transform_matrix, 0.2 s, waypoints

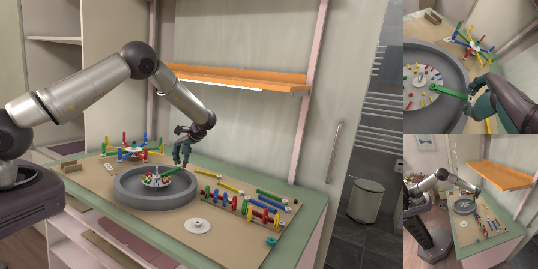R 640 -103 88, 0 1 -100, 37 93 1, 28, tips 15 25 124, 24 69 126, 6 69 126, -10 41 65, -21 40 59. Base. Camera -212 -633 483, 86 45 -26, 48 -87 8
matrix: -0.929 0.371 0.002 0.640 0.371 0.929 0.010 -0.103 0.002 0.010 -1.000 0.088; gripper: 0.028; thumb: 0.015 0.025 0.124; index: 0.024 0.069 0.126; middle: 0.006 0.069 0.126; ring: -0.010 0.041 0.065; little: -0.021 0.040 0.059
base: 0.000 0.000 0.000

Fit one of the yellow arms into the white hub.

matrix: -0.367 0.930 0.002 0.729 0.930 0.367 -0.003 -0.154 -0.004 0.001 -1.000 0.076; gripper: 0.029; little: -0.021 0.039 0.060
base: -0.001 0.000 0.000
